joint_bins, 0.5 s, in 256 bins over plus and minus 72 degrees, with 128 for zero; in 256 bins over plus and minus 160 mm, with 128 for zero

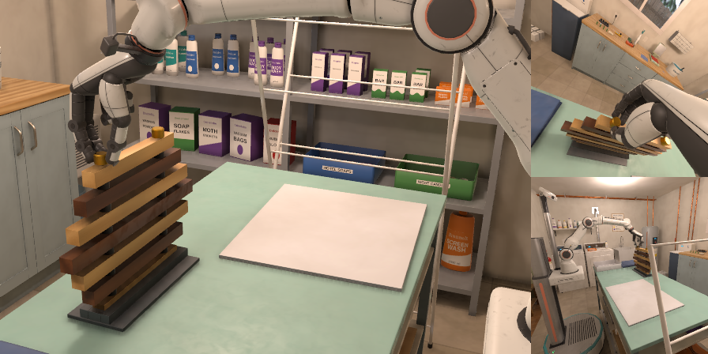R joints -3 34 63 -26 55 6, 842 26 312, 0 2 -100, 97 -22 0, 14, tips 20 50 176, 34 88 178, 9 81 177, -14 58 85, -30 57 77. Torso joints 575. Base. Camera 220 930 664, 32 -88 -34, -94 -35 2

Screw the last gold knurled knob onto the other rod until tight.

117 147 98 76 180 184 0 129 128 128 128 128 128 128 128 128 127 128 125 128 129 126 128 128 128 128
